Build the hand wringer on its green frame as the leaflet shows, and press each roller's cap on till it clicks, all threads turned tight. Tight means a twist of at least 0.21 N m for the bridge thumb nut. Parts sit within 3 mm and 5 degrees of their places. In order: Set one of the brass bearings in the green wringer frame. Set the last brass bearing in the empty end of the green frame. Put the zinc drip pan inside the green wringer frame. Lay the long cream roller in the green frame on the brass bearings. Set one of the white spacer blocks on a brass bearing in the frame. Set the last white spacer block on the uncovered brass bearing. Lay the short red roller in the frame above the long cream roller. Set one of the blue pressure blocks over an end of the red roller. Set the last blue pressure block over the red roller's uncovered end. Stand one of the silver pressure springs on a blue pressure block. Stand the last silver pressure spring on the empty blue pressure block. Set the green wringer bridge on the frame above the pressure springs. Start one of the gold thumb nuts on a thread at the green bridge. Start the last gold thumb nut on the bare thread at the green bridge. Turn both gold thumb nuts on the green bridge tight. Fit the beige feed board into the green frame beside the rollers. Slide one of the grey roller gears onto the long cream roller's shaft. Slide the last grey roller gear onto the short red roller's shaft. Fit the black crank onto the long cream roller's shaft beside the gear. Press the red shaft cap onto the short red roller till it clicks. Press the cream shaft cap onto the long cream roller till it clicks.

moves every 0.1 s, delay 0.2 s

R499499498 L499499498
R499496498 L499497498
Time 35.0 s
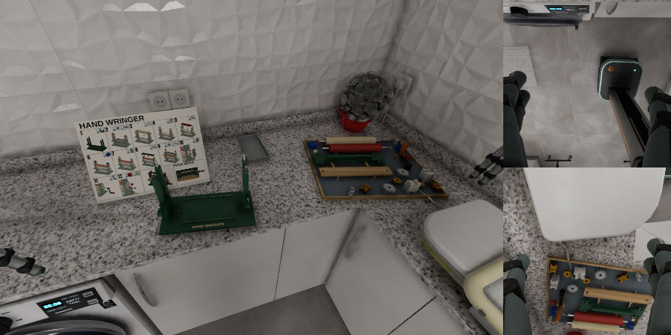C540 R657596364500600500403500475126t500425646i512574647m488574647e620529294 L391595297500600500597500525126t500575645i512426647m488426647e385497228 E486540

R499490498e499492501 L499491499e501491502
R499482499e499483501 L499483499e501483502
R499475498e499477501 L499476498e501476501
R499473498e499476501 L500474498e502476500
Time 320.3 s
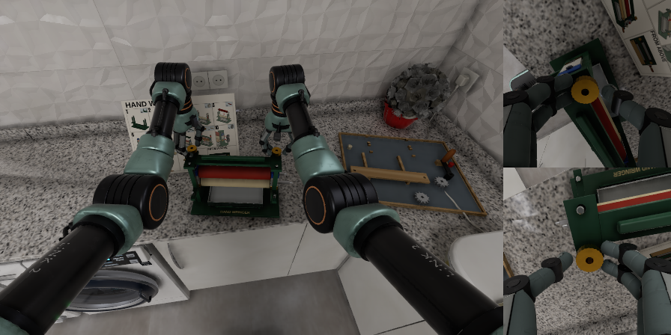C548 R521629386500600500401500488031t500475645i512523647m488523646e538585309 L454630389500600500547500588032t500525645i512476646m488476646e448588310 E500549

R501499498500442500500 L500498498500491500500
R501499498501443500500 L500498498500491500500
R500499498501443500500 L500499498500491500500
R500499498500446500500 L500499498500491500500
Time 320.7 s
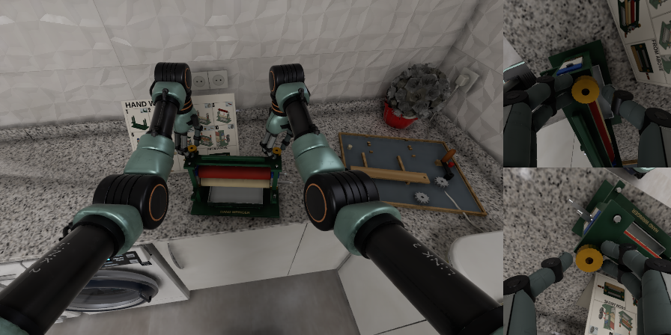C548 R521630386500600500441500419031t500475645i512523647m488523646e538584309 L453630389500600500535500594032t500525645i512476646m488476646e448588310 E500549

R500499498500452500500 L500499498500492500500
R500499498500462500500 L500499499500494500500
R500499498500479500500
R500498498500492500500 L501498498
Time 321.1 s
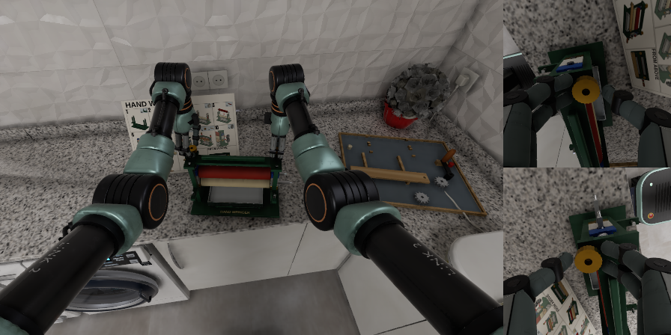C548 R521630386500600500499500400031t500475645i512523647m488523646e538584309 L453630389500600500525500597032t500525645i512476646m488476646e448587311 E500549

hold
hold
R501499498t500504500i500495500m500496500 Lt500496500i500504500m500504500
Rt500505500 L500499498t500495500
Ri500495500m500495500 Lt500495500i500505500m500505500
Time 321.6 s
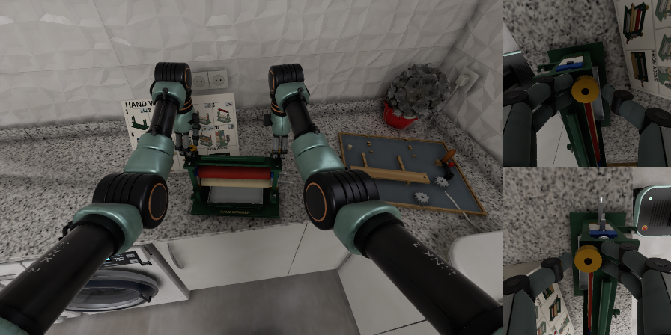C548 R521630386500600499502499400030t500476645i512523647m488523646e538584309 L453630389500600500525500597031t500525645i512477646m488477646e448587311 E500549

Rt500502499i500497499m500498499 Lt500499500i500501500m500500501
Rt500511496i500491497m500492498 Lt500493498i500505499m500505499
Rt500519492i500485494m500486495 Lt500484494i500513496m500512496
R500499498500502500500t500520491i500485494m500485494 L500499498500502500500t500477489i500518493m500517493
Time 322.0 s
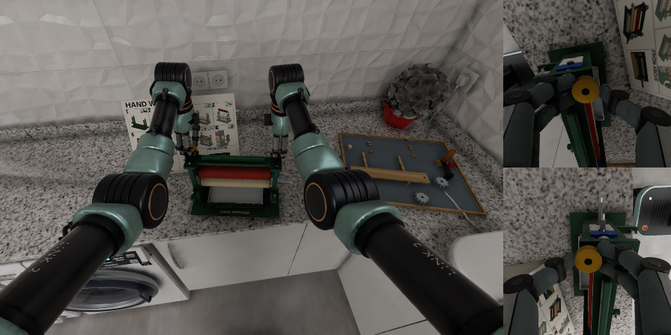C548 R521630386500600499502499400022t500479645i512518646m488519646e538584309 L453630389500600500525500597024t500521645i512479647m488480647e448587311 E500549

R501498498500513500500t500520492i500485495m500485495 L500498498501513500500t500481491i500516494m500513495
R501498497501527500500t500518493i500486495m500486495 L500498498501526500500t500485495i500514496m500510497
R501498497501540500500t500517493i500487495 L500498498500539501500t500489497i500512497m500507498
R501498497500548500500m500487495 L500498498500548501500t500488495i500513496m500509497
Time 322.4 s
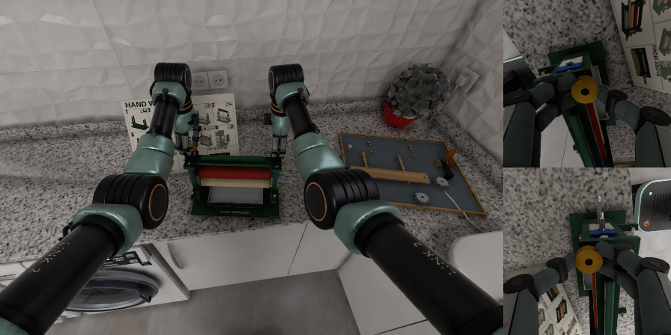C548 R521630386500600500483500401019t500481644i512517646m488518646e538584309 L453630389500600500543500590019t500518644i512480646m488483646e448588310 E500549

R501498498500553500500t500516494i500488496m500488496 L500498498500553500500t500486495
R501498498500555500500t500515494i500489496 L500498498500555500500
R501498498500554500500 L500498498500554500500t500488496i500512496m500508498
R501498498500555500500t500514494m500489496 L500499499500555500500t500489496i500511496m500507498
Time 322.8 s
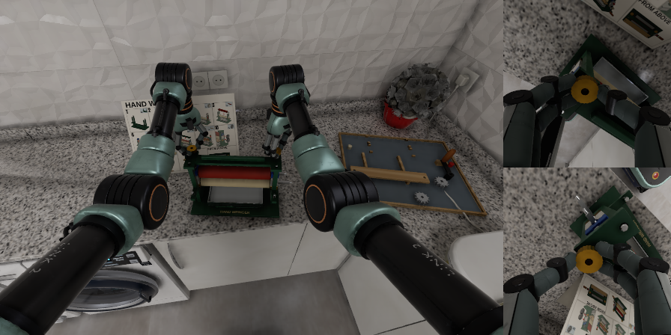C548 R521630386500600500422500437019t500481645i512517646m488518646e538585309 L454630389500600500592500540020t500518645i512480647m488483646e448588310 E500549

R501498498500554500500t500513495i500489496 L500499499500555500500t500490496m500506498
R501498498500554500500 L501498499500554500500t500491497i500510497
R501498499500555500500 L501499499500554500500t500492497i500509497m500505498
R501498499500554500500 L501499499500554499500
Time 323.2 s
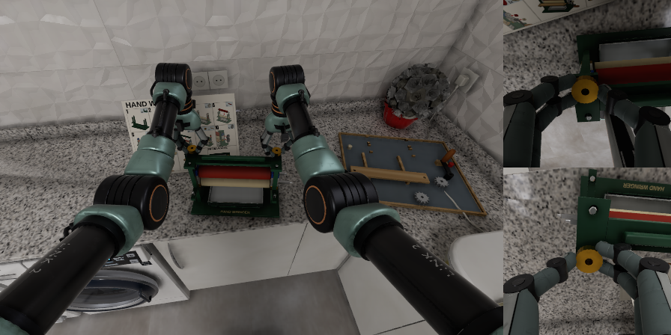C548 R521630386500600500401500510019t500481645i512517646m488518646e538585309 L453630388500600500593500464020t500519645i512480647m488483646e449588310 E500549

R501498499500555500500 L501498499500556499500
R501498499500554500500 L502498499500555500500m500504499
R501498499500555500500i500490497m500490497 L502499499500555500500
R502498498500555500500 L502499499500555500500
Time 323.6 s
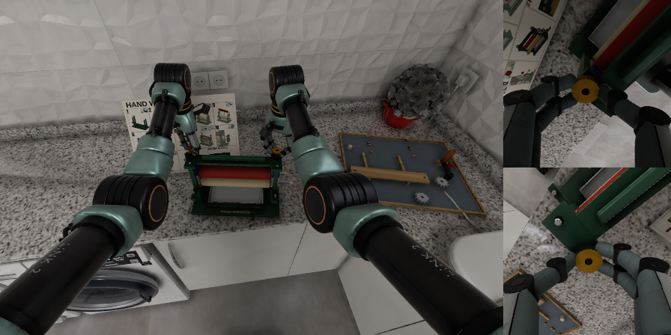C548 R521630386500600500444500583020t500481645i512517646m488518646e538585309 L453630388500600500533500405020t500519645i512480646m488483646e449588310 E500549

R502498498500555500500 L502498499500555500500
R502498499500555499500 L502498499500555500500
R502498499500555499500 L503498498500555500500
R502498498500555500500t500512496i500491497 L502498498500555500500
